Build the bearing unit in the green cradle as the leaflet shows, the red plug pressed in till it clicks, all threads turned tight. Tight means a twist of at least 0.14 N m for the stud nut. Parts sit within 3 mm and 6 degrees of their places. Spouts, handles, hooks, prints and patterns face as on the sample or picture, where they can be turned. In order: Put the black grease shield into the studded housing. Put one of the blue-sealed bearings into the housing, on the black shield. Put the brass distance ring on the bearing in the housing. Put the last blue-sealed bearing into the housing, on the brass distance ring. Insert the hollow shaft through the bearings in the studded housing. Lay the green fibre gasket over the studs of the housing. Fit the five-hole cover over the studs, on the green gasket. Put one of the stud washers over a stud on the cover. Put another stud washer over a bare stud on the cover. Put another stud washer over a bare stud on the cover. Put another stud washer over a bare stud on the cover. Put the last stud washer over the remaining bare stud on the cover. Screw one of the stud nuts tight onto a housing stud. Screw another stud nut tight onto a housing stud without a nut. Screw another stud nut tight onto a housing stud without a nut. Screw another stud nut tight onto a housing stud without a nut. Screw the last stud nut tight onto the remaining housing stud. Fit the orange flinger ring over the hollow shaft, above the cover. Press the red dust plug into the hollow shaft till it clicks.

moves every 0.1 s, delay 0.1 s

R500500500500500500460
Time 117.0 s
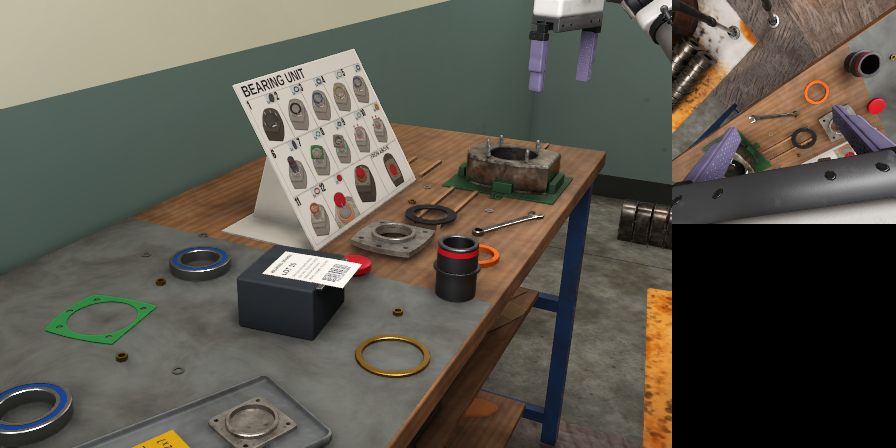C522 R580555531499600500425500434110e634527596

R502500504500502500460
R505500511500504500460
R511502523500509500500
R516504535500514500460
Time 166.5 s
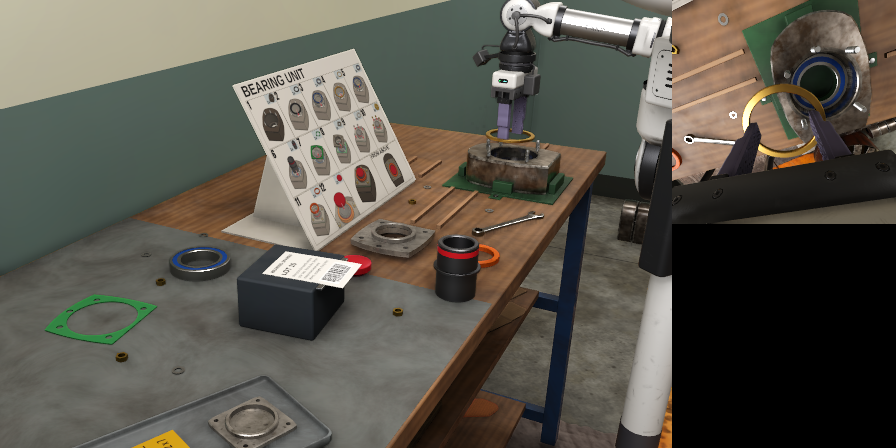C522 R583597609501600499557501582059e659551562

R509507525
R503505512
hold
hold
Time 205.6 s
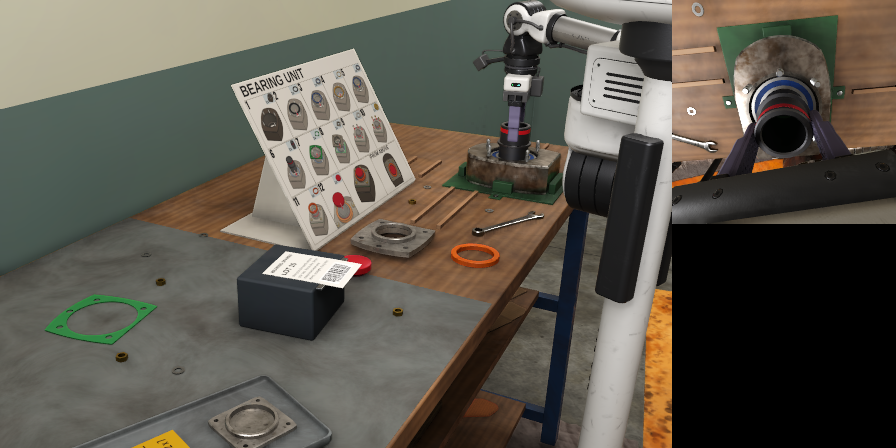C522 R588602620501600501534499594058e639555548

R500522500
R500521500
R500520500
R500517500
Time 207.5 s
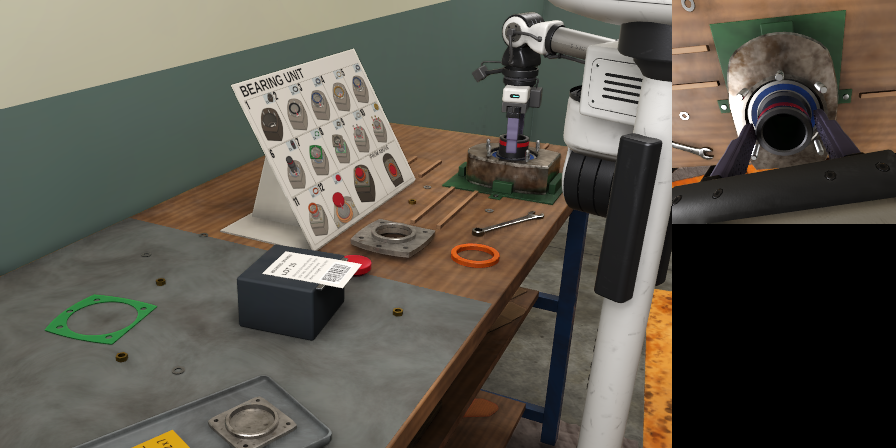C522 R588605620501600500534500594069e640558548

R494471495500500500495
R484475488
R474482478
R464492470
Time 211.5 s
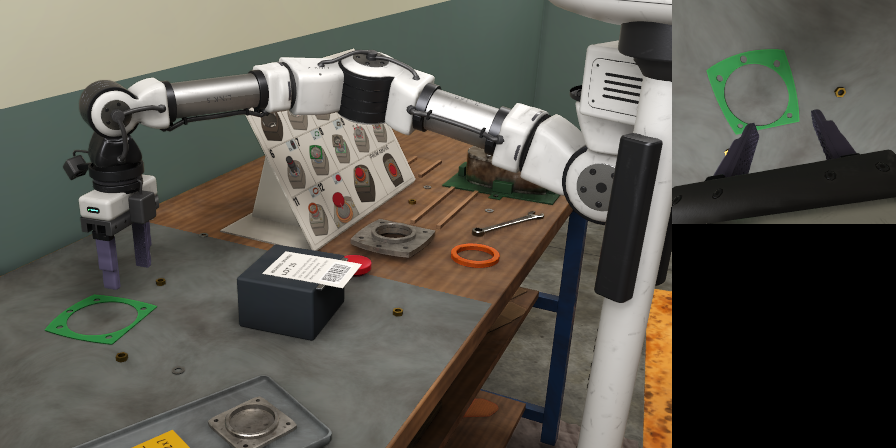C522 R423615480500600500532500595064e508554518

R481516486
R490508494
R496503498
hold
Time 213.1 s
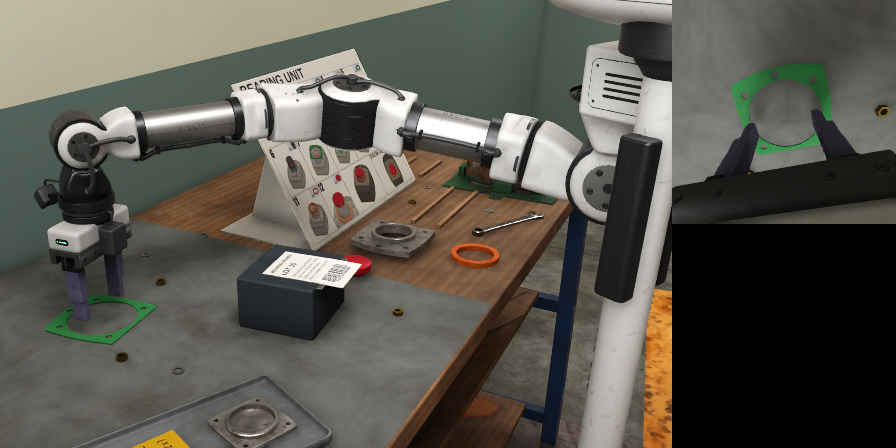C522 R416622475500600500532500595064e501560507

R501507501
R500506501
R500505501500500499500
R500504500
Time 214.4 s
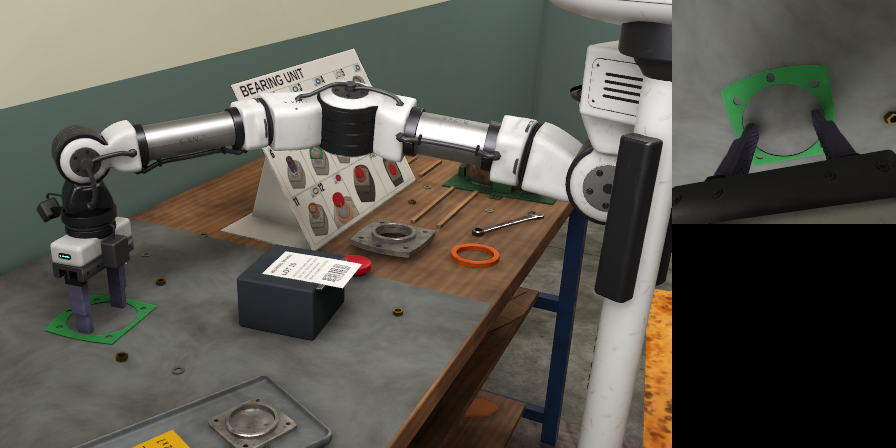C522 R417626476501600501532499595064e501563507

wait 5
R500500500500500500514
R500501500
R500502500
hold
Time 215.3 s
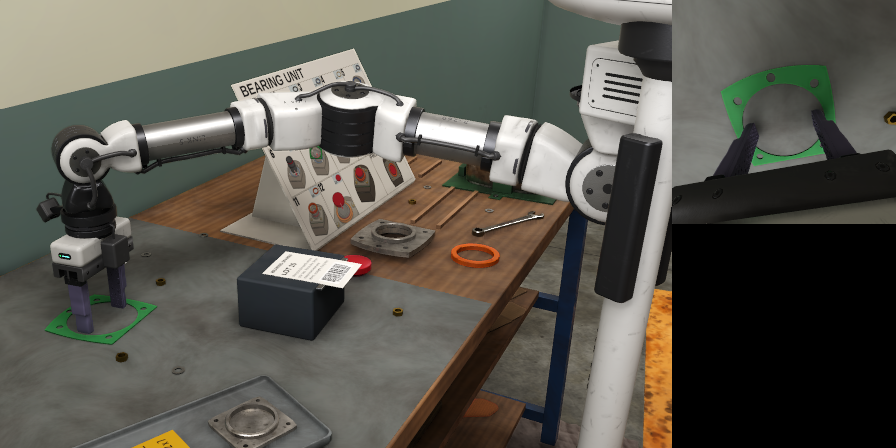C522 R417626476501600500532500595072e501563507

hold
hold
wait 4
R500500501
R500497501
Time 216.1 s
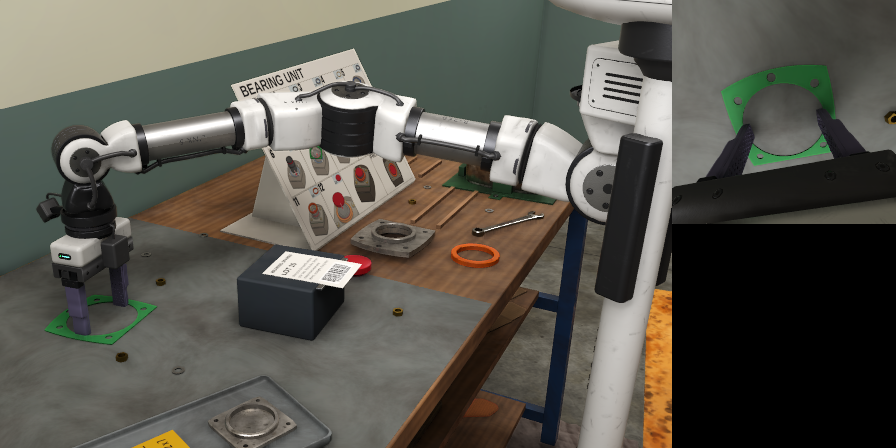C522 R417626476500600500532500595076e501563507

R501490501
R503483502
R509478507
R517477514
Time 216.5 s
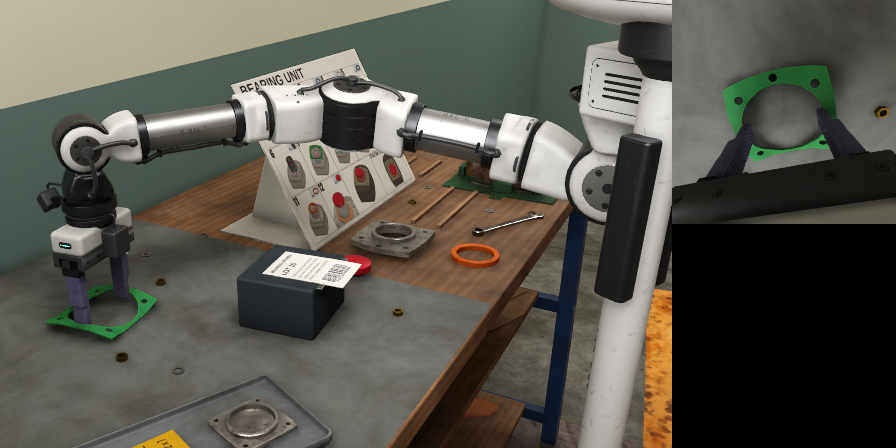C522 R417622476501600500532499595076e501561507

R529475524500501500500
R538474531
R542473535500501500500
R542473535500501500500
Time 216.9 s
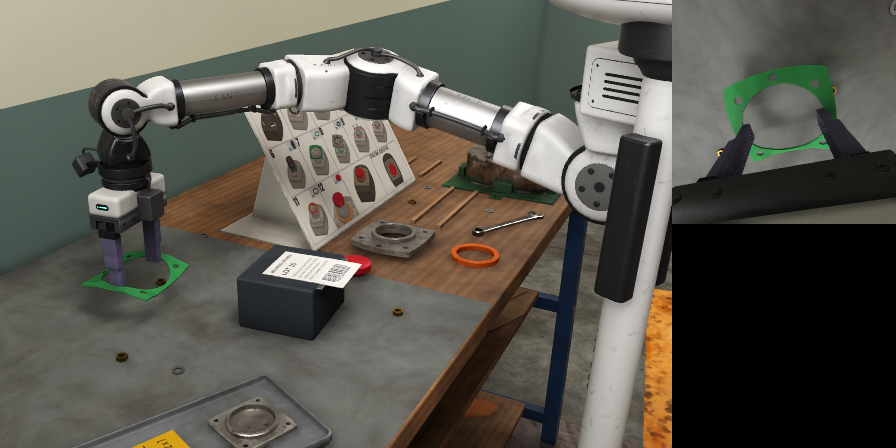C522 R429611486500600501533500594076e510553522

R543474535500502499500
R544475536
R546477535
R547480535500501499500
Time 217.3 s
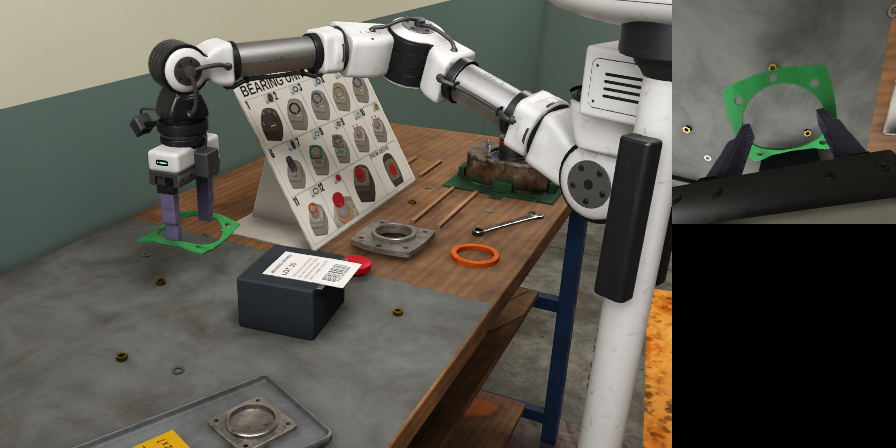C522 R446601501500600501535499594076e525545538

R548484534e547501534
R549486535500502499500e548506532
R550490535e552504529
R551492533
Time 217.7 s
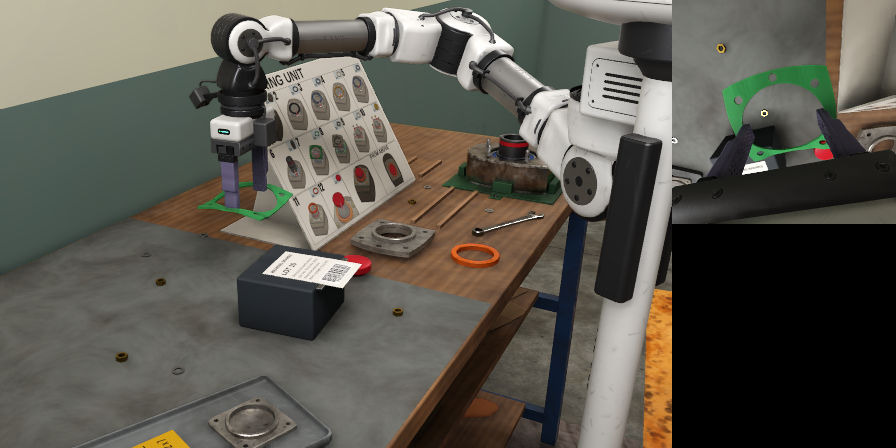C522 R465595515500600501537499593076e544543551

R552495532499501500500
R552498532
R552500533500502499500
R551500533
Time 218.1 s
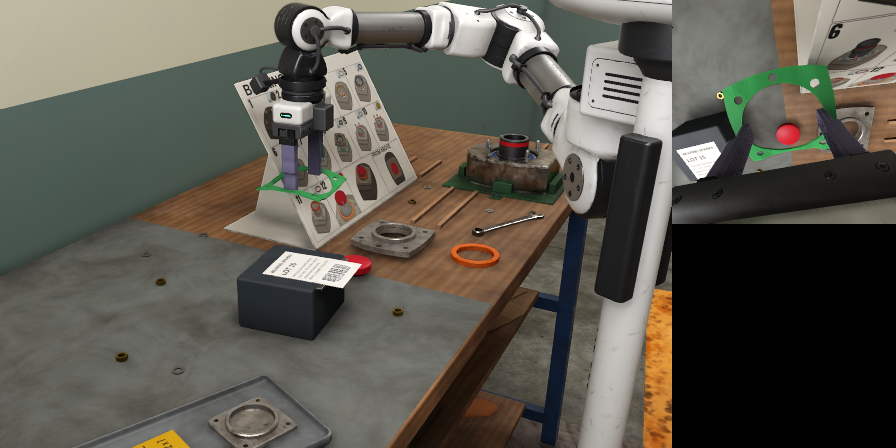C522 R486593527499600500538500593076e567542560

R551500534500501499500
R550500536
R548500537499502500500
R547500538e555504493
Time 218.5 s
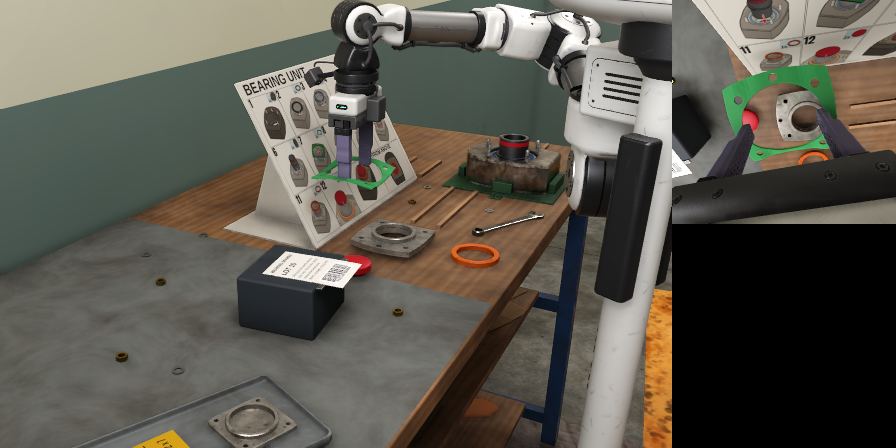C522 R506593541500600500539500592076e591544562

R547500539e552504490
R546500541501501499500e548507489
R544500542
R542500543500502500500
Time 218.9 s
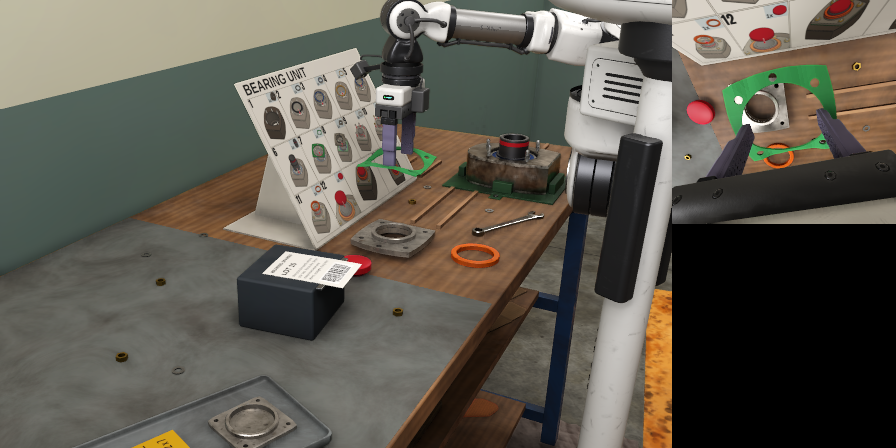C522 R525593557500600500541500591076e612547559

R542499544
R542500544
R543500544500501499500e528500485
R543500544
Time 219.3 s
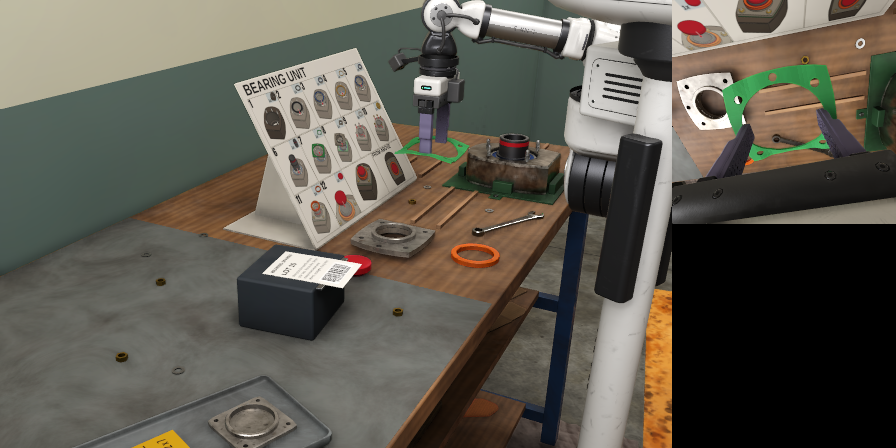C522 R542593575500600499542501591076e627551554

R543499544501502500500
R542500543e518497487
R542500543e514488486
R542499544500501500500
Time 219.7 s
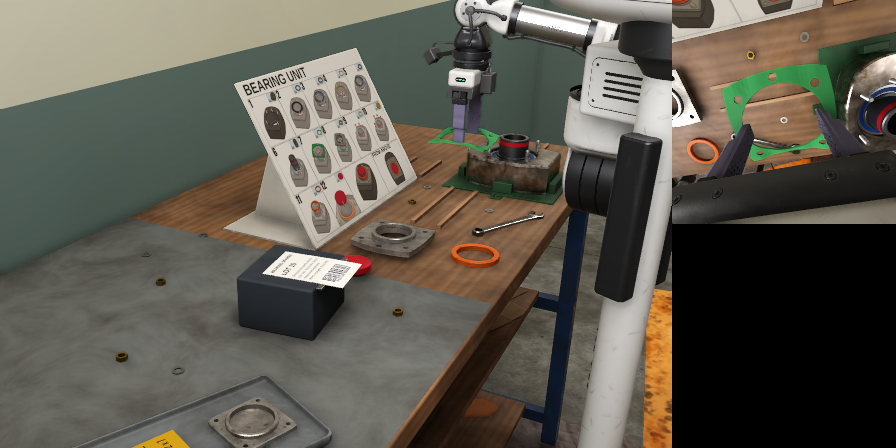C522 R560593593500600500544501590076e636551549

R543499544500502500500
R542500544
R542502542501501500500
R539504539501501500500
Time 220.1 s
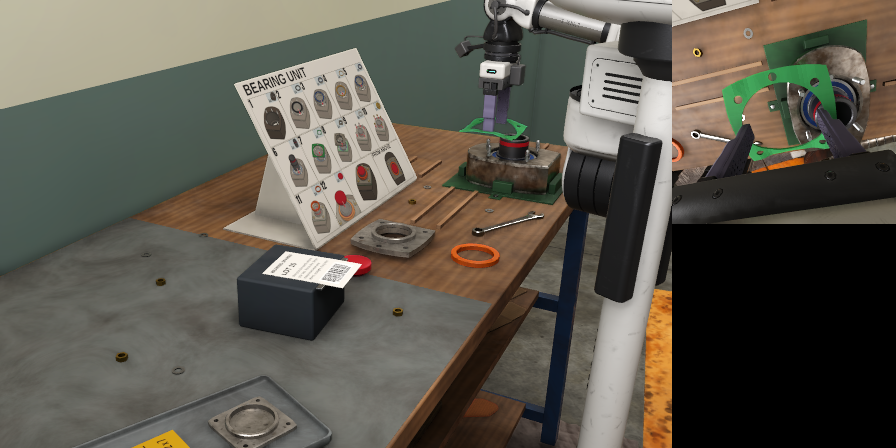C522 R577593610499600499546501589076e639550547

R530507530
R519508520501501499500
R509506509
hold
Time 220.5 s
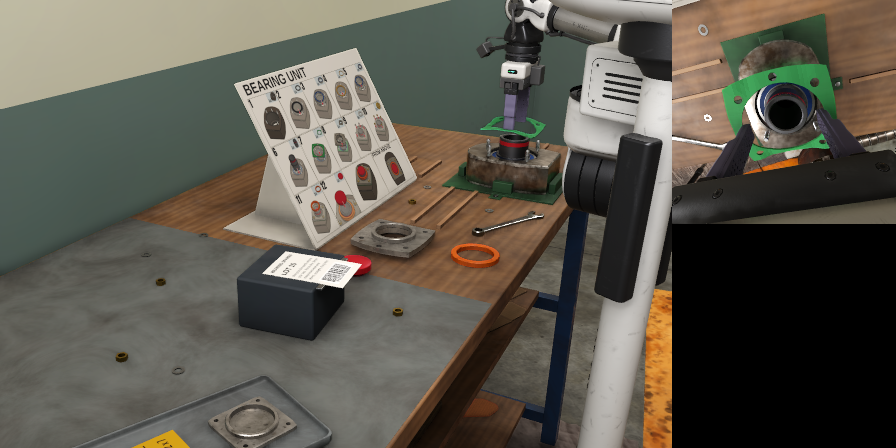C522 R588595621500600499547501588076e638552548

hold
R499500500
hold
hold
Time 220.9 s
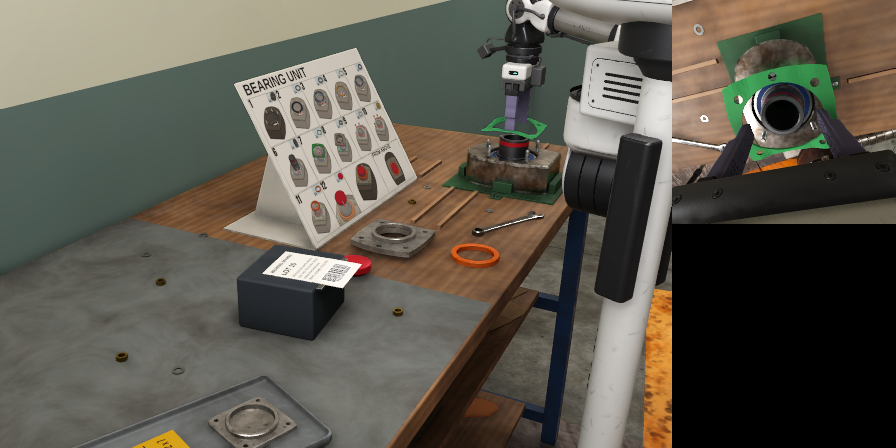C522 R588596621500600500547500588076e638553548

hold
hold
hold
R500501499
R500504498
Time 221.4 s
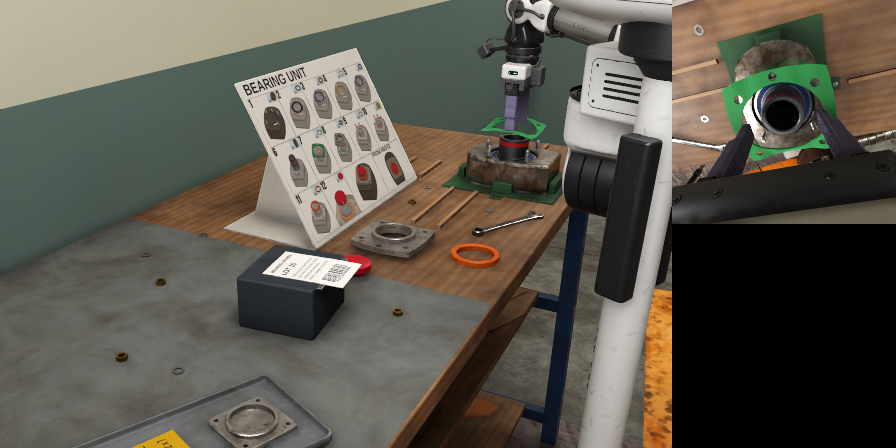C522 R588596621500600500547500588076e638553548

R500506498
R500506499
R500506500
R500506500
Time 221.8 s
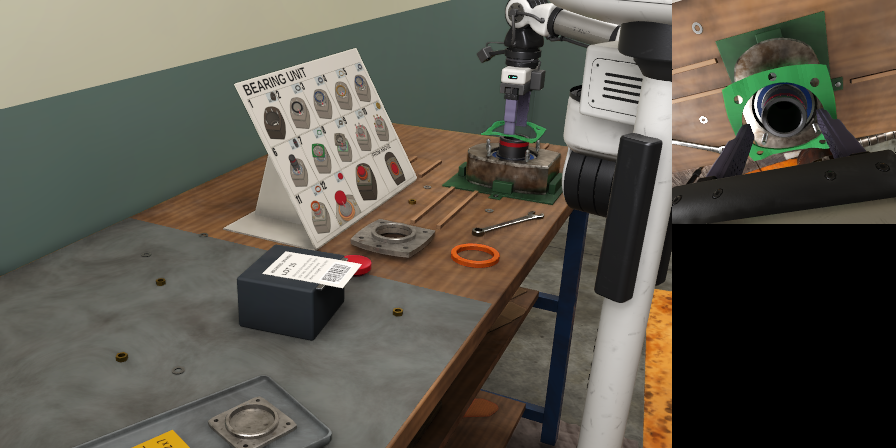C522 R588598621500600500547500588076e639553547

R500506500
R500506500
R500506500
R500506500
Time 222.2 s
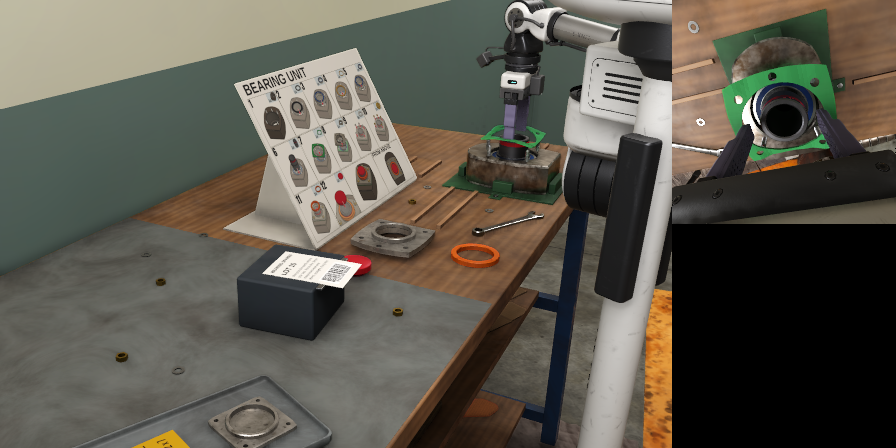C522 R588600620500600500547500588076e639555547

R500506500
R500506500
R500506500
R500506500
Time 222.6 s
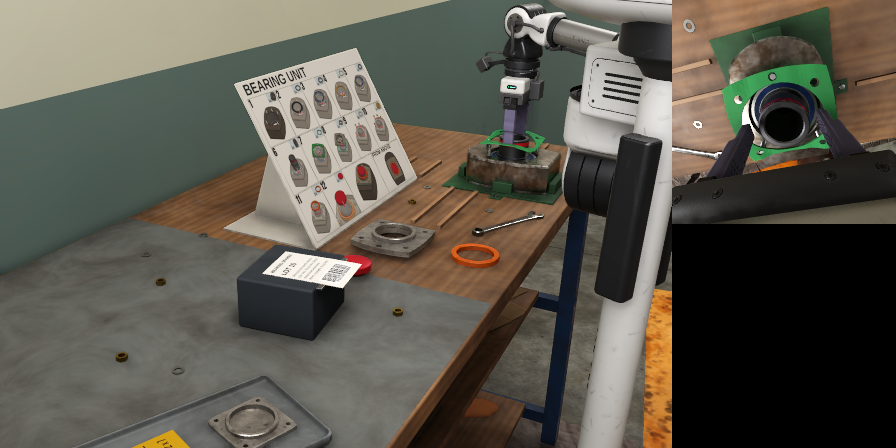C522 R588603621500600500547500588076e640556547

R500506500
R500506500
R500506500
R500507500
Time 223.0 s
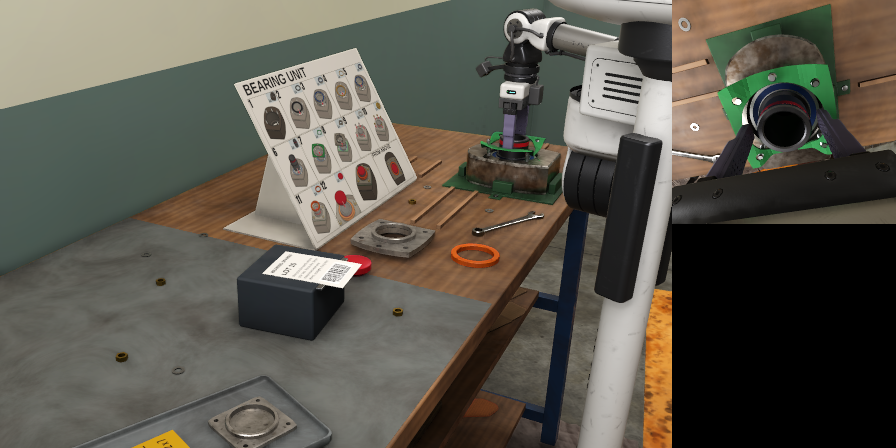C522 R588605620500600500547500588076e640557547

R500507500
R500506500
R500506500
R500506500
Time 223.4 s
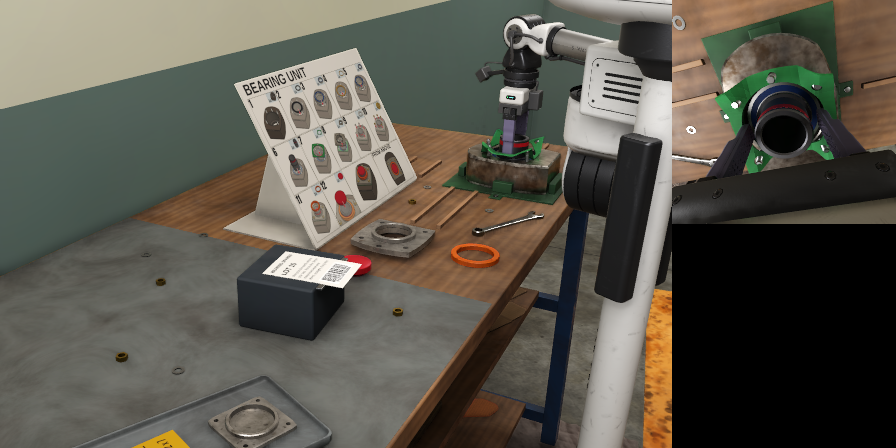C522 R588608621500600500547500588076e640558547

R500506500
R500505500
R500505500
R500505500
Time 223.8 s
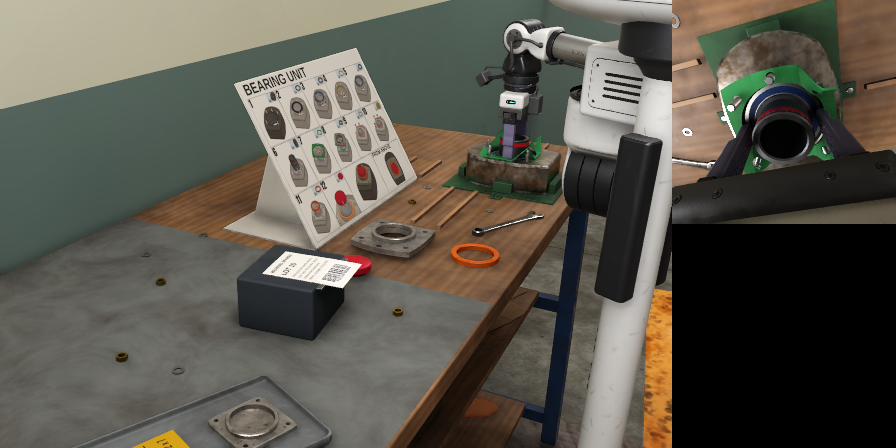C522 R588610620500600500547500588076e641559547

R500500500
hold
hold
hold
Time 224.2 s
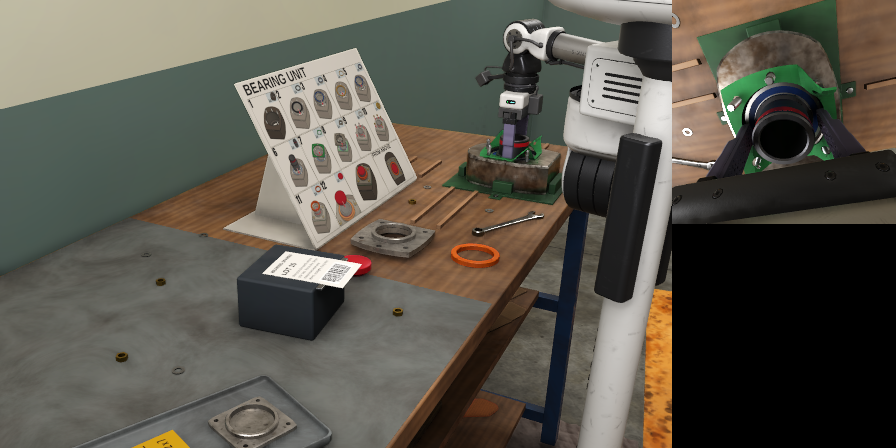C522 R588610620500600500547500588076e641559547

hold
hold
R500500500500500500494
hold
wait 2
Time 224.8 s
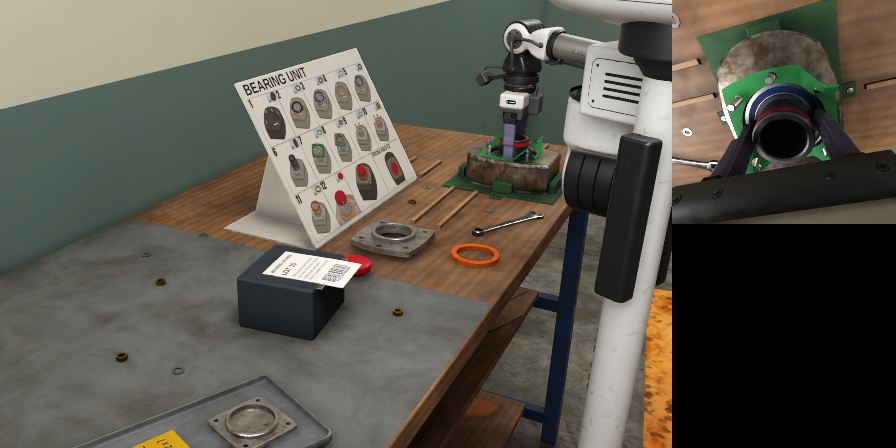C522 R588610620500600500547500588070e641559547

hold
hold
hold
R499492500
R499483500
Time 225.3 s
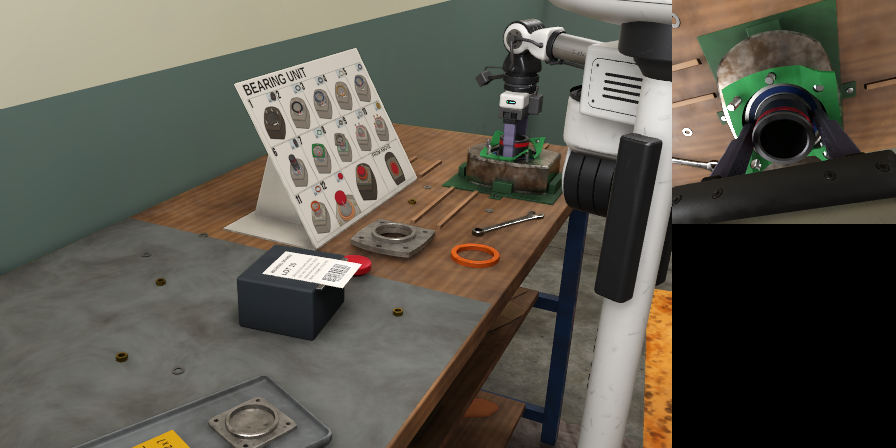C522 R588610620500600500547500588070e641559547

R499475500500500499500
R500474501500502499500
R499480503500506499500
R499488505500511500460
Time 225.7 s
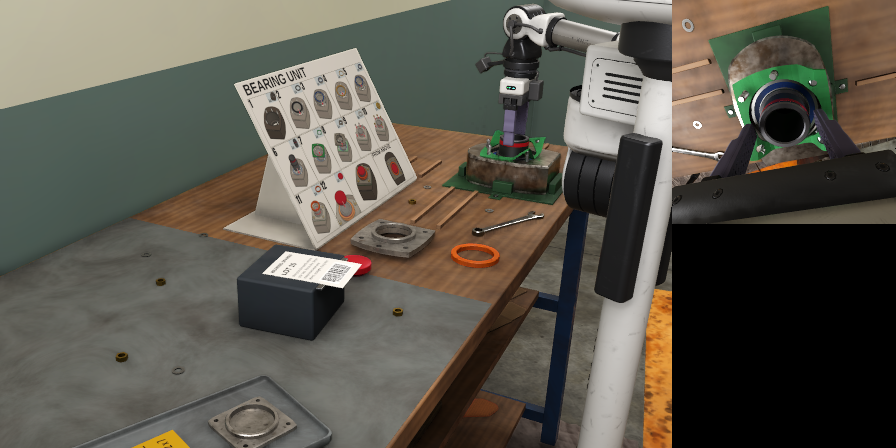C522 R588601621501600500547500588070e639555548

R497495508500516500460
R497499509500520500460
R497501510500521500500
R497501510501521500460
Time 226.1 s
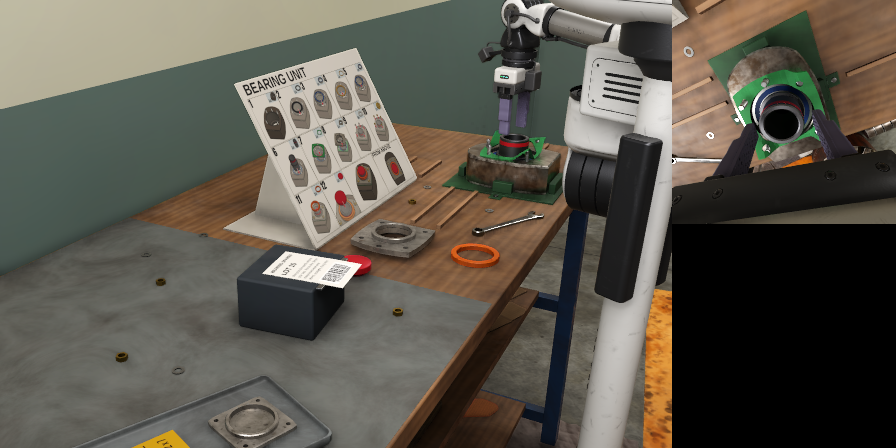C522 R587598623501600500564499577058e636553549

R497500510501521500467
R497500510501521500500
R497501510500521500500
R497501510500521500500
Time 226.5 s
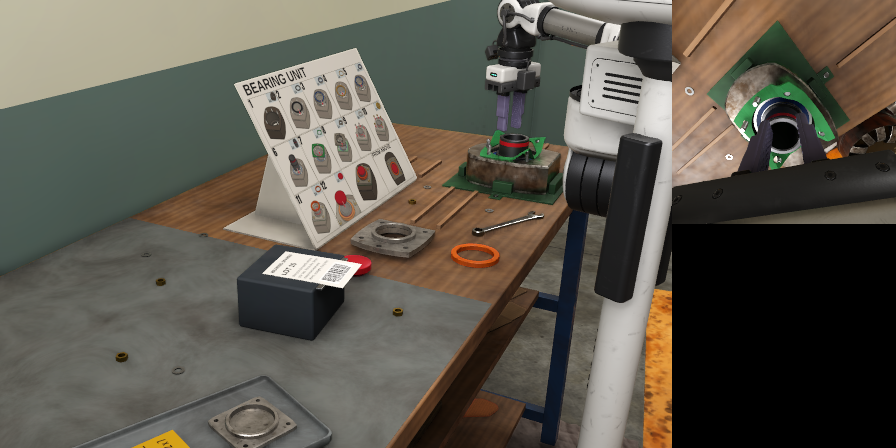C522 R586598627501600500584499554030e633552551

R497501510500521500500
R497500509501521500500
R498502508501521500500
R498503506500520500500
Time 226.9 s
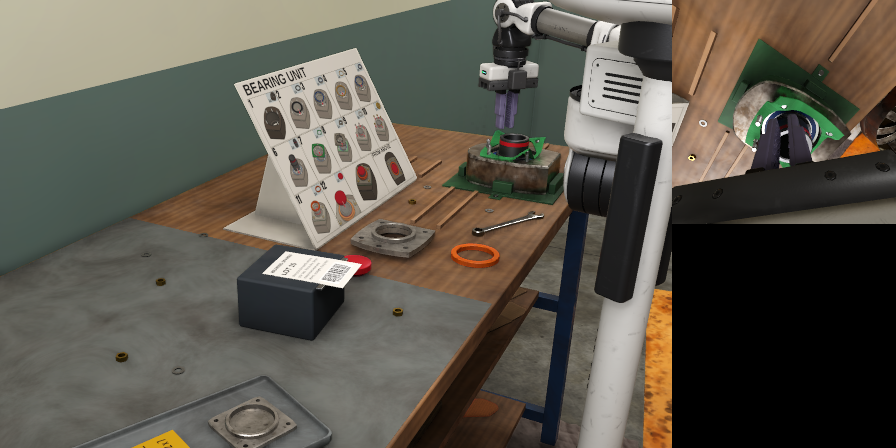C522 R584599631501600500597499524011e628552554

R499504504500515500500
R499504502500510500500
R501502500500505500500
R500501500
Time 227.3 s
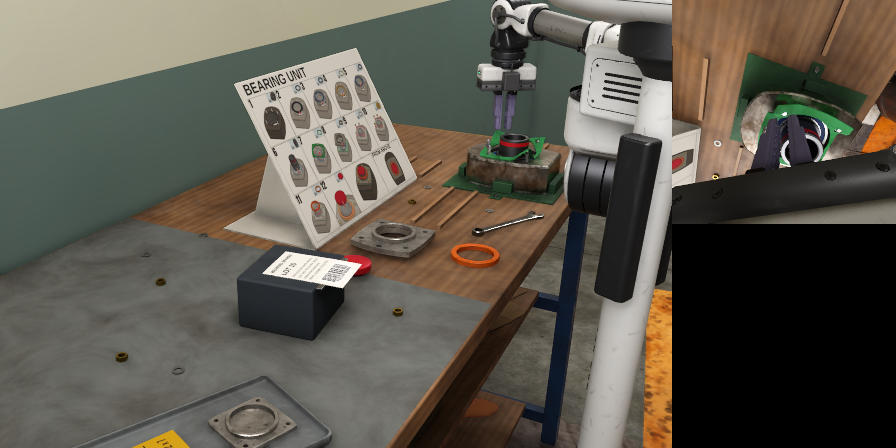C522 R584600633501600500600499505011e627552554

hold
hold
R500501501
R500502501
R500503502
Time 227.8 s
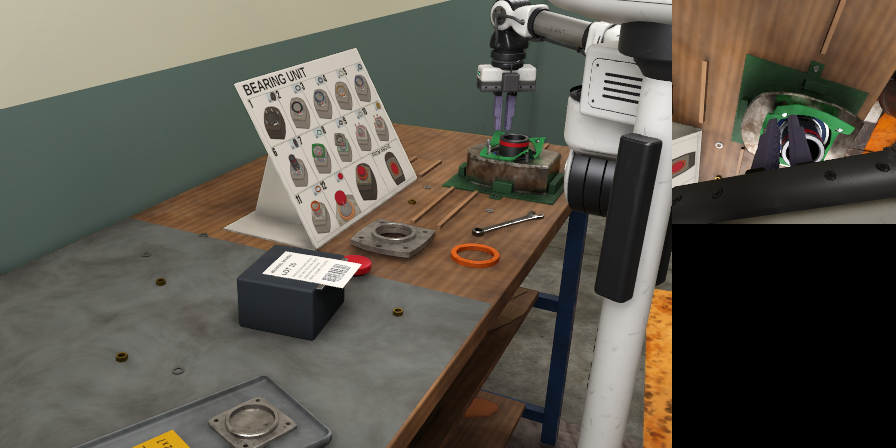C522 R584600633501600500600499504011e627552555

R500504503
R500504503
R500504502
R500504502
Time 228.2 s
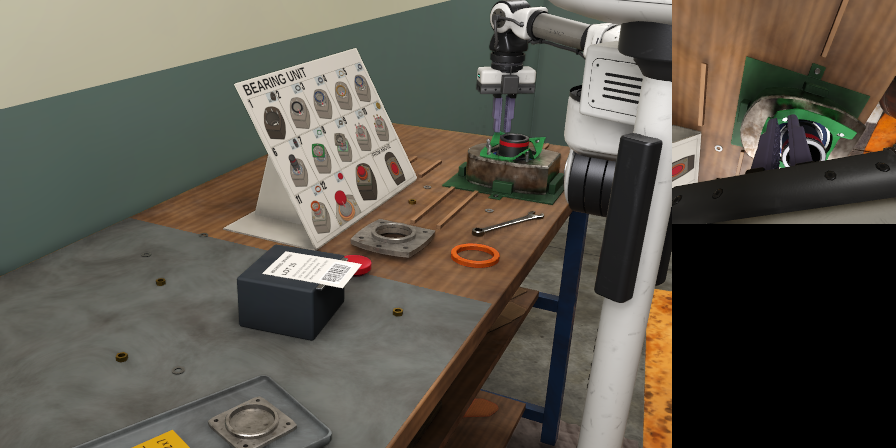C522 R584602634501600500600499504011e626553555

R500504502
R500505502
R500505501
R500505501
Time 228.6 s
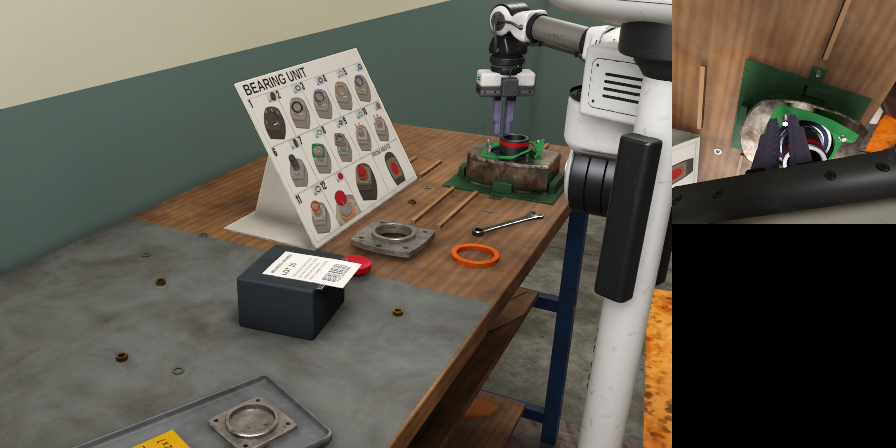C522 R584604635501600500600499504011e626554556

R500505500
R500505500
R501505500
R500505500
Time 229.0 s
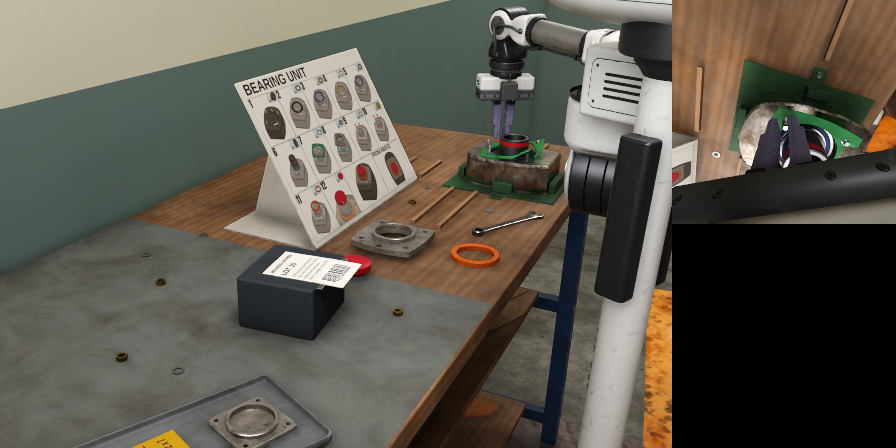C522 R584606635501600500600499504011e626555556

R500506500
hold
R500502500
hold
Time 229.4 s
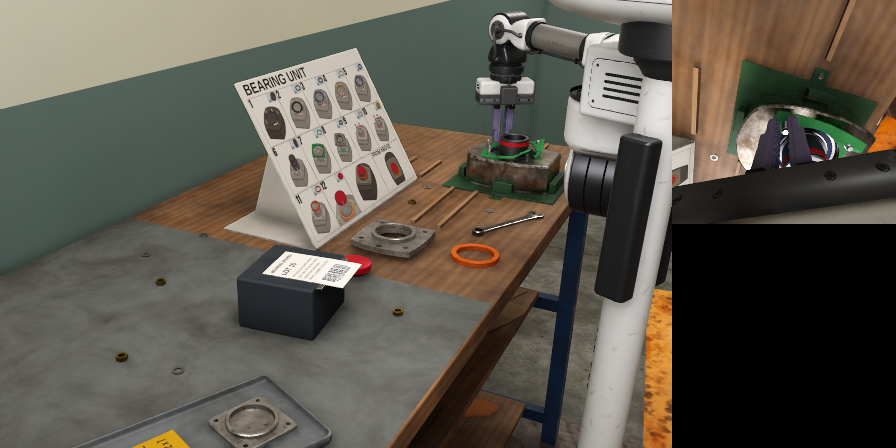C522 R584608635501600500600499504011e627556556

hold
R500492500
R500485500
R501481499501503501500
R503485498501506501500
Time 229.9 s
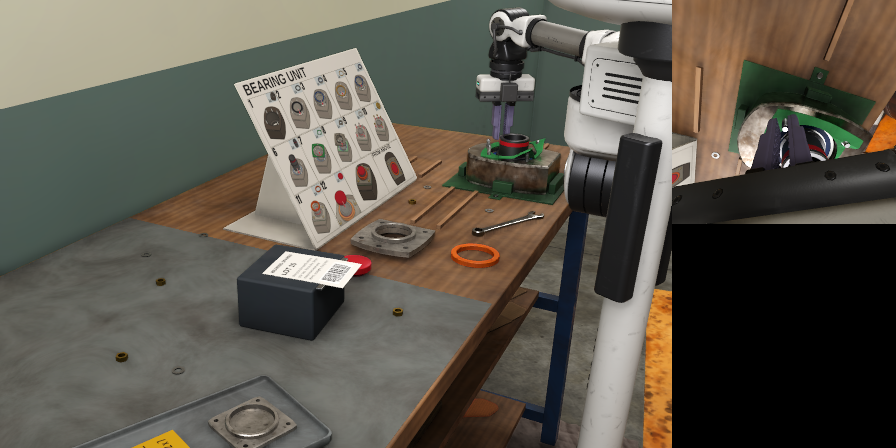C522 R584605635501600500600499504011e626554556

R507490496500512500500
R509495495500516500500
R510498494500519500500
R511499493500520500500
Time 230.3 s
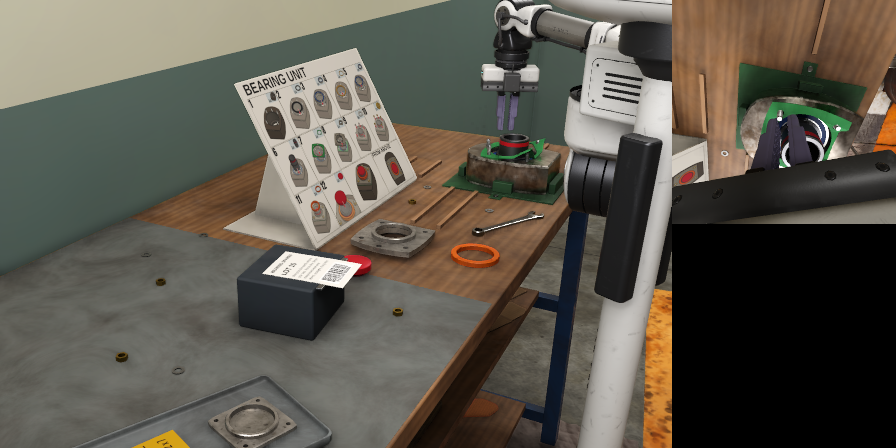C522 R586601634501600501599499490011e628552554

R510500493499521500500
R511501493500521500500
R511501493500520501500
R511500493500520500500
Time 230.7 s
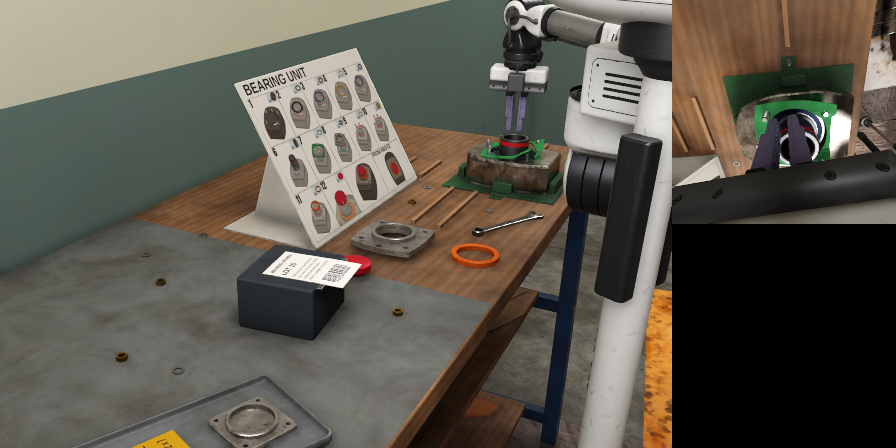C522 R590600631501600500593499462011e632551551

R511500493500520500500
R510500493500521500500
R511500493500521501500e510501494
R511500493500520500500
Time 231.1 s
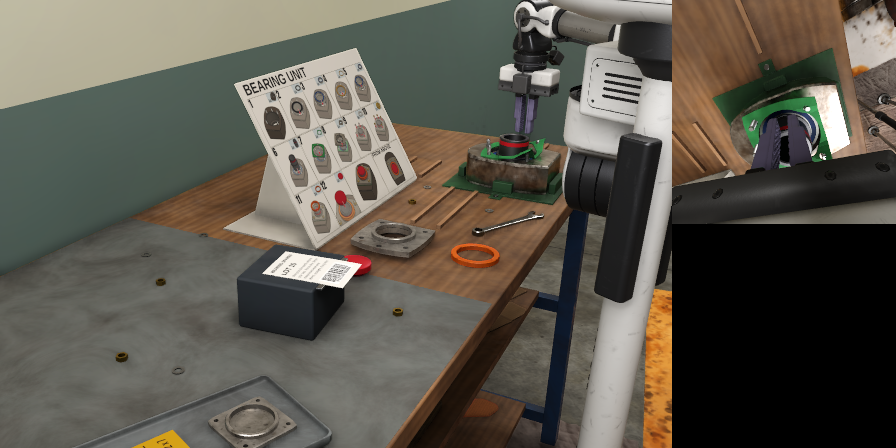C522 R595600628501600501576500435011e638549547

R511501493500519500500
R510500494500519500500
R507500495499515500500
R505500497499510500500
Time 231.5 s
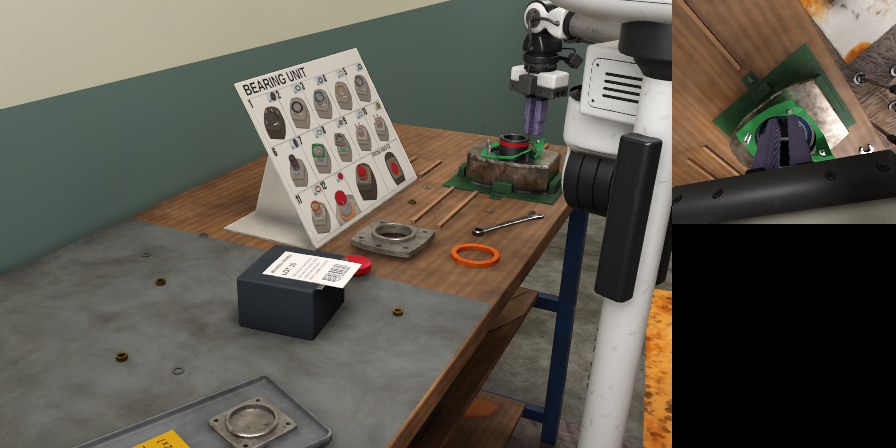C522 R599600625501600501558500419011e640549545

hold
hold
R500500499500500500500
hold
